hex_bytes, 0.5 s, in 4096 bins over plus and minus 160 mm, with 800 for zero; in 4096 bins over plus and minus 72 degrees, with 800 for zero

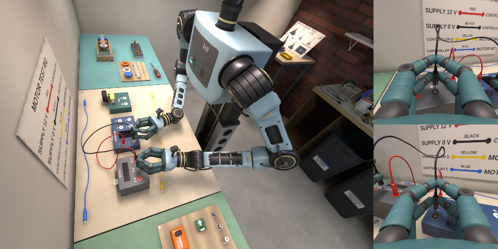R -118 599 461, -78 -5 -62, -62 -2 79, 0, tips 19 -4 132, 19 7 132, -19 10 131, -19 -11 131. L -68 568 308, -99 -6 -15, -15 -1 99, 0, tips 18 5 131, 19 -6 132, -19 -11 131, -19 10 131. Base. Camera 703, 14 74 66, 98 -18 0

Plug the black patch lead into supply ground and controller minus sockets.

7737FB7F7800800800FFF80080080080080080080080080080080080076D7F4807800800800FFF800800800800800800800800800800800800800800800
